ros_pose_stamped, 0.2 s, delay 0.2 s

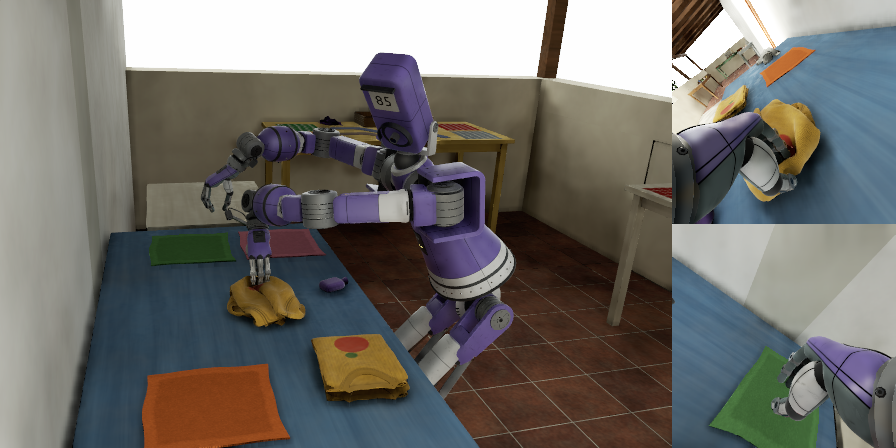R 584 -362 968, 0 0 -100, 100 -1 0, 24, tips 15 28 124, 21 66 126, 4 66 125, -13 67 122. L 509 -77 842, 0 0 -100, -4 -100 0, 25, tips 15 -27 125, 21 -67 125, 4 -67 125, -13 -67 122. Base. Camera 746 1501 1560, -27 -91 -32, -96 27 5
right_pose: {position: {x: 0.5835, y: -0.3618, z: 0.9678}, orientation: {x: -0.710, y: -0.704, z: 0.001, w: 0.001}}
right_gripper: {position: 0.0236}
right_thumb: {thumb_x: 0.0150, thumb_y: 0.0276, thumb_z: 0.1241}
right_index: {index_x: 0.0211, index_y: 0.0662, index_z: 0.1255}
right_middle: {middle_x: 0.0042, middle_y: 0.0663, middle_z: 0.1255}
right_ring: {ring_x: -0.0127, ring_y: 0.0672, ring_z: 0.1219}
left_pose: {position: {x: 0.5089, y: -0.0770, z: 0.8422}, orientation: {x: 1.000, y: -0.019, z: 0.000, w: 0.001}}
left_gripper: {position: 0.0248}
left_thumb: {thumb_x: 0.0147, thumb_y: -0.0271, thumb_z: 0.1246}
left_index: {index_x: 0.0212, index_y: -0.0667, index_z: 0.1254}
left_middle: {middle_x: 0.0037, middle_y: -0.0669, middle_z: 0.1254}
left_ring: {ring_x: -0.0130, ring_y: -0.0671, ring_z: 0.1215}
base: {forward: 0.0000, left: 0.0000, turn_left: 0.000}

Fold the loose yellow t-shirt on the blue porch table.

right_thumb: {thumb_x: 0.0154, thumb_y: 0.0273, thumb_z: 0.1238}
right_index: {index_x: 0.0211, index_y: 0.0660, index_z: 0.1250}
right_middle: {middle_x: 0.0042, middle_y: 0.0664, middle_z: 0.1255}
right_ring: {ring_x: -0.0126, ring_y: 0.0672, ring_z: 0.1219}
left_pose: {position: {x: 0.5087, y: -0.0754, z: 0.8449}, orientation: {x: 1.000, y: -0.017, z: 0.000, w: -0.001}}
left_gripper: {position: 0.0354}
left_thumb: {thumb_x: 0.0147, thumb_y: -0.0215, thumb_z: 0.1246}
left_index: {index_x: 0.0213, index_y: -0.0723, index_z: 0.1253}
left_middle: {middle_x: 0.0037, middle_y: -0.0725, middle_z: 0.1254}
left_ring: {ring_x: -0.0130, ring_y: -0.0726, ring_z: 0.1215}
